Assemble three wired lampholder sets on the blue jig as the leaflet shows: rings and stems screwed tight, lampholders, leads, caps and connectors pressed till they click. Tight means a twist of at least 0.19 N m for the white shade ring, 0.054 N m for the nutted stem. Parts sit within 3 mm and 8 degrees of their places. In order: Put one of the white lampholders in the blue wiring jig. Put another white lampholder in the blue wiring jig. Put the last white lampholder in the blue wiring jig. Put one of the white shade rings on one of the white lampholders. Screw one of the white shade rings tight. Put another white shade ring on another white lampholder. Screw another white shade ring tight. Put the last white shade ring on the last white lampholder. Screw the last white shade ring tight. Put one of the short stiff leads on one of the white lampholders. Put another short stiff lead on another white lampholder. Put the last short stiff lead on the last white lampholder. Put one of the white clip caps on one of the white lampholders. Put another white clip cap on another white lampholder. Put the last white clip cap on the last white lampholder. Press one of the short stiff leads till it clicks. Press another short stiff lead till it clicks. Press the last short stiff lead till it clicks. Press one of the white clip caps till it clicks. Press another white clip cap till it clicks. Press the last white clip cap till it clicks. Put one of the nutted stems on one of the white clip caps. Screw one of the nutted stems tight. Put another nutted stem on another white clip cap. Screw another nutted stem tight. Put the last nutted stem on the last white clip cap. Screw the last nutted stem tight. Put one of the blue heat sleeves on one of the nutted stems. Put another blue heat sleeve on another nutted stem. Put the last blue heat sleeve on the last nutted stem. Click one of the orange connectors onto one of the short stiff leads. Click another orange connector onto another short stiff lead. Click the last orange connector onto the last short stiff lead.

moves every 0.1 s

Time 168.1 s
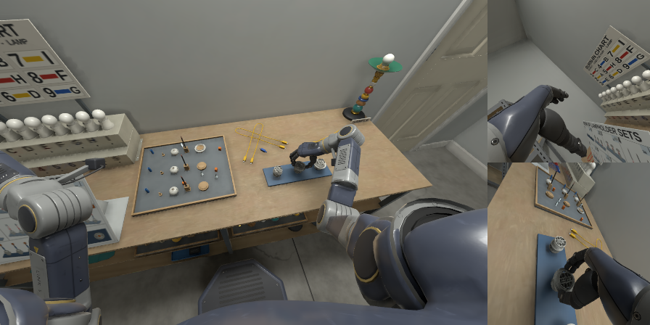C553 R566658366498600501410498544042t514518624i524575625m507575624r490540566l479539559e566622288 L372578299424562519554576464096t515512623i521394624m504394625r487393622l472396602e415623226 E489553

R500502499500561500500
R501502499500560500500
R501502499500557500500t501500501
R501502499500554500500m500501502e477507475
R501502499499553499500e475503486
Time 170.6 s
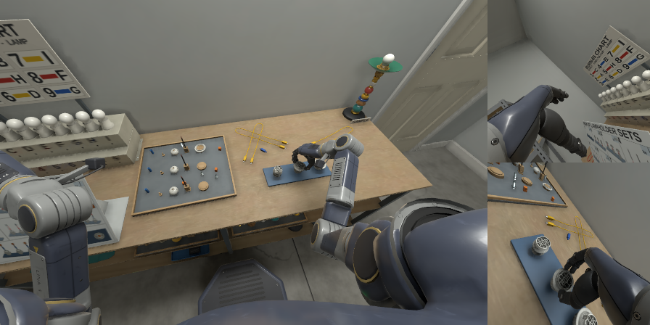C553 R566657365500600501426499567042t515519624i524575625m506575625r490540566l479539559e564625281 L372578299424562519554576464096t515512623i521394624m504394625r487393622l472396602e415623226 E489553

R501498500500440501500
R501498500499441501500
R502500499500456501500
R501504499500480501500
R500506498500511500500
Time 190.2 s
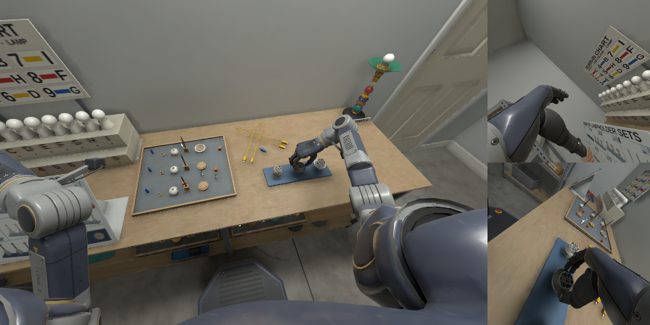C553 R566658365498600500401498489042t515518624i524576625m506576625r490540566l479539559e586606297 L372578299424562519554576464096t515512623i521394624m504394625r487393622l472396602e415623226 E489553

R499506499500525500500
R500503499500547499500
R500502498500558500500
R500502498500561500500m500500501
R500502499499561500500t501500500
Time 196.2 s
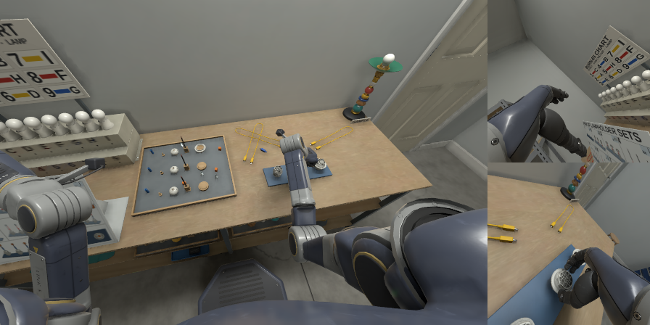C553 R566658365501600500582499557042t515519624i524576625m506576626r490540566l479539559e546628276 L372578299424562519554576464096t515512623i521394624m504394625r487393622l472396602e415623226 E489553

R501498498501445500500
R501499499501446500500e514505476
R501499500501448500500e518502487
R501499500501448501500e523500498
R501499500501448501500e529497507
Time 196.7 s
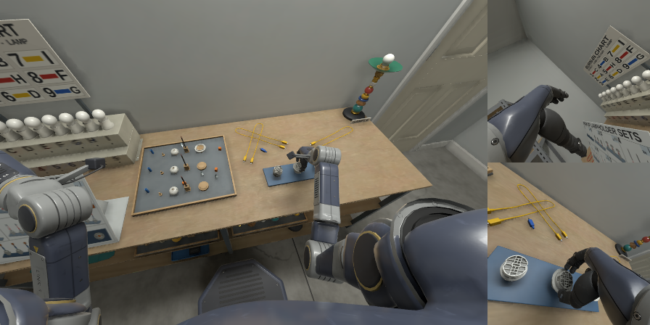C553 R565658365500600501497499600042t515519624i524576625m506575625r490540566l479539559e556630266 L372578299424562519554576464096t515512623i521394624m504394625r487393622l472396602e415623226 E489553

R501499500501447501500e534493516
R502500499500444501500
R502500499500441501500
R501499499500440501500
R501499499500440501500
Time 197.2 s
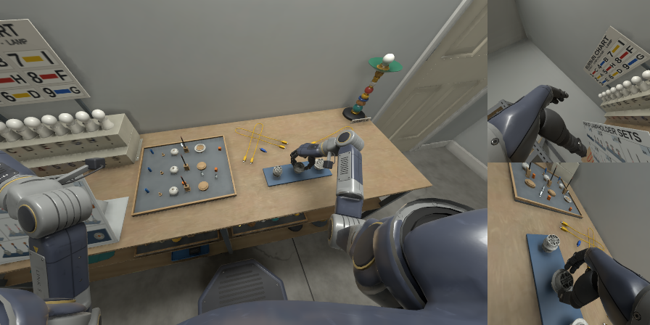C553 R565658365499600501410499545042t515519624i524576625m506575625r490540566l479539559e573623281 L372578299424562519553577464096t515512623i521394624m504394625r487393622l472396602e414623226 E489553

R501498499500440501500
R501499499500450501500
R501503499500473500500
R500506499500502500500
R500504499500532500500
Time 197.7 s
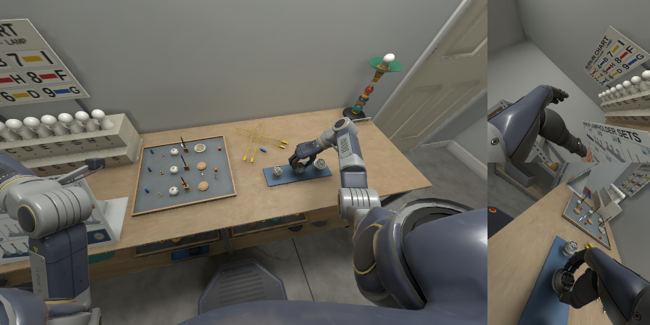C553 R566660365498600500400498500041t515519624i524576625m506575625r490540566l479539559e580611297 L372578299424562519554576464096t515512623i521394624m504394625r487393622l472396602e415623226 E489553

R501502498500552500500t500499500e488535454
R501502498500559500500
R500502499499561500500
R500502500499561500500
R500502500500560500500
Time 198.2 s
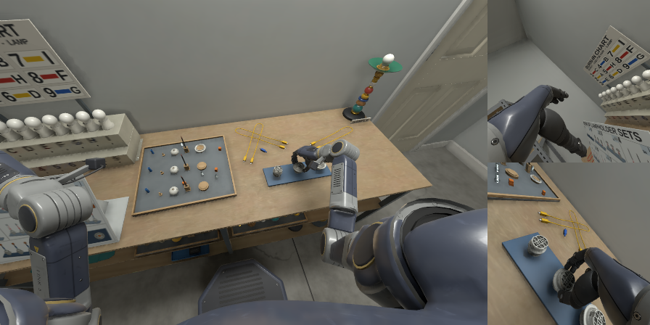C553 R565660366499600501453498588042t515518624i524576625m506575625r490540566l479539559e567627273 L372578299424562519554576464096t515512623i521394624m504394625r487393622l472396602e415623227 E489553

R501501499500557500500e465512472
R501501499500554500500t501501500m500501501e467507483
R502502498500551499500
R502502498500548499500e486501500
R502502498500548500500
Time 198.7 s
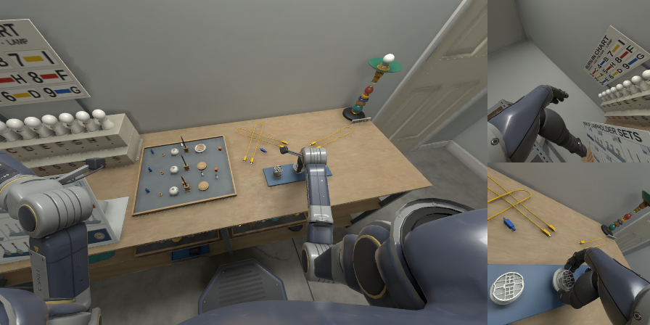C553 R565660366500600502545498590042t515518624i524576625m507576625r490540566l479539559e554631265 L372578299424562519554576464096t515512623i521394624m504394625r487393622l472396602e415623227 E489553

R501502499499551500500m499500501
R502502499499553500500
R502502499500557500500
R502501498500554500500
R501497498499533500500t499500500
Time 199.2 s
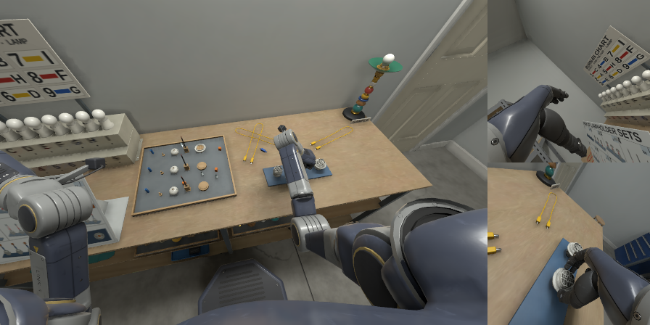C553 R566660366502600501599498517042t516518624i524576625m506575626r490540566l479539559e549626282 L372578299424562519554576464096t515512623i521394624m504394625r487393622l472396602e415623226 E489553

R502494498499507500500
R502494499500476500500
R501497498500452500500m500500499
R500498498500444500500
R500498499501445501500
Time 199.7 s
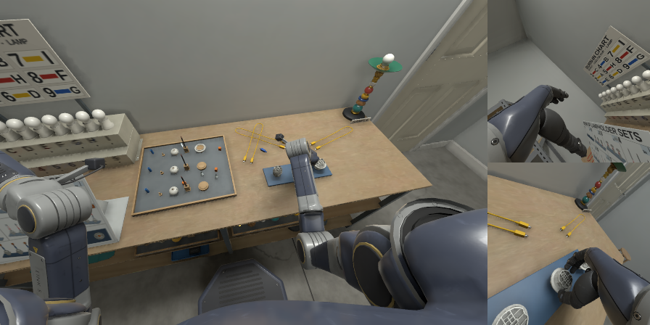C553 R565658365501600500569499573042t515518624i524576625m506576625r490540566l479539559e552629272 L372578299424562519554577464096t515512623i521394624m504394625r487393622l472396602e415623227 E489553

R501499500501447501500e511505474
R502499500501448500500e517502484
R501499500502447500500e524499495
R501499500502446501500e533495505
R502499499501445501500
